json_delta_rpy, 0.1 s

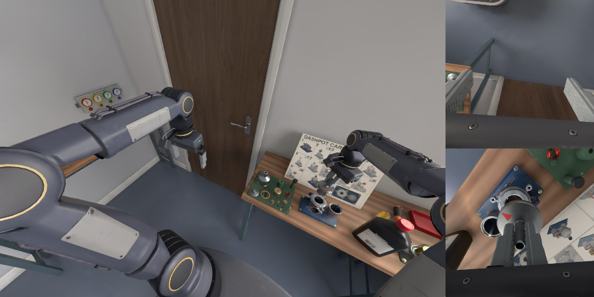R 568 -206 214, 0 0 -100, 74 68 1, 12. L 331 314 338, 0 0 -100, 0 100 0, 110. Base. Camera 47 37 741, 66 32 -68, 44 -90 0

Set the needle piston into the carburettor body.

{"right": {"position": {"x": -0.9, "y": -3.4, "z": -9.1}, "rotation": {"roll": 0.0, "pitch": 0.0, "yaw": -2.0}, "grip": 0.08}}
